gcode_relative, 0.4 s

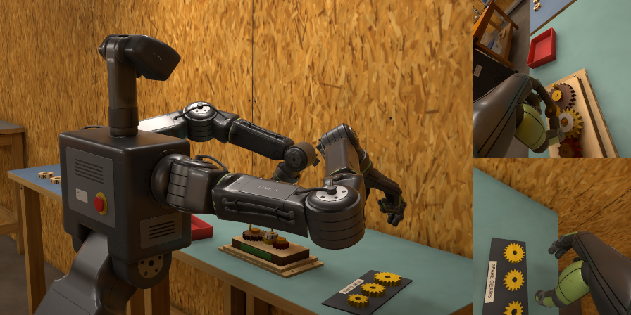R 427 -392 1040, 4 -2 -100, 94 -34 4, 67, tips 15 6 124, 24 88 125, 6 88 125, -10 40 66, -21 39 59. L 437 -39 955, -1 -1 -100, 19 -98 1, 10, tips 18 -29 106, 18 -64 108, 7 -45 63, -10 -42 56, -22 -42 51. Base. Camera -696 -1158 1453, 66 72 -20, 74 -67 0

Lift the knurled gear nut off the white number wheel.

T1 G91 G1 X2.4 Y72.1 Z-13.1 A0.2 B0.1 C6.3 S66.4
T2 G91 G1 X-3.0 Y86.6 Z16.0 A-0.1 B-0.1 C-14.4 S0.0
